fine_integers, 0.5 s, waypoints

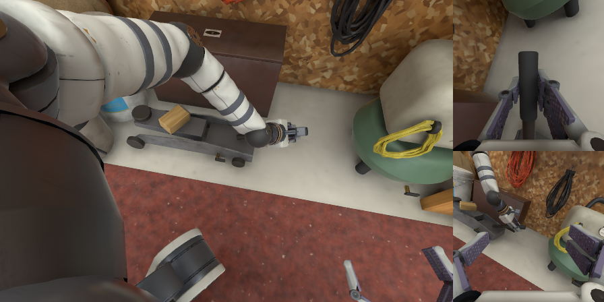R 454 -84 355, 45 89 -7, 85 -40 34, 120. L 615 265 167, 76 4 -64, -40 -75 -52, 26. Camera 210 54 768, 26 40 -88, 83 -55 0
45409,-8423,35520,-14878,-13249,-17256,11996,61540,26506,16676,-24250,8892,-11033,2598

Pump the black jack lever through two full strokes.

45394,-8426,35521,-14859,-13251,-17260,12000,62655,25551,10149,-23995,10160,-6754,0
